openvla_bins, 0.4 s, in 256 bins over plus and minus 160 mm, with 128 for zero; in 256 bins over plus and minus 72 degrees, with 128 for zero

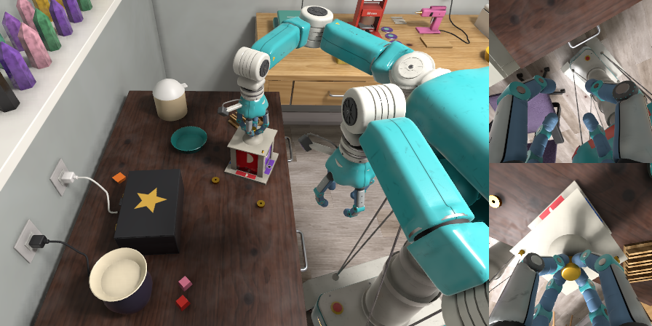R 24 -93 947, 3 67 74, 27 -72 64, 10, tips 0 -11 122, 12 0 122, 0 12 122, -11 0 123. L 185 67 639, -1 68 73, -29 -70 65, 49, tips 0 32 123, 31 0 123, 0 -31 123, -31 0 123. Camera 775, 1 -68 -73

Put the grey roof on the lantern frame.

128 130 129 128 128 128 9 128 113 137 151 127 146 130 152 146 103 127 147 128 128 128 128 128 128 101 128 128 128 128 128 128 128 128 128 128 128 128
